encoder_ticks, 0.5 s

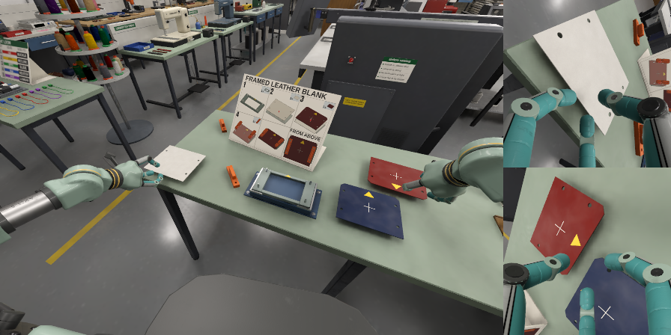R joints 50 55 -38 107 81 -110 -94, 580 -402 983, 53 -16 -83, -79 24 -56, 46, tips 0 -31 147, 27 16 147, -27 16 147. L joints 12 74 -27 103 63 -31 -153, 549 457 913, 80 -16 -57, 56 -13 82, 29, tips 0 23 147, 20 -11 147, -20 -11 147. Torso joints 391. Base. Camera 106 16 1430, 71 14 -69, 19 -98 0
2615,2672,1610,3264,2968,793,977,46,0,-31,147,27,16,147,-27,16,147,2186,2885,1742,3220,2759,1700,302,29,0,23,147,20,-11,147,-20,-11,147,391,0,0,2048

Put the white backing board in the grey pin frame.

2615,2672,1610,3264,2968,793,977,46,0,-31,147,27,15,147,-27,15,147,2192,2858,1726,3191,2756,1718,275,30,0,23,146,20,-12,146,-20,-12,146,391,0,0,2048
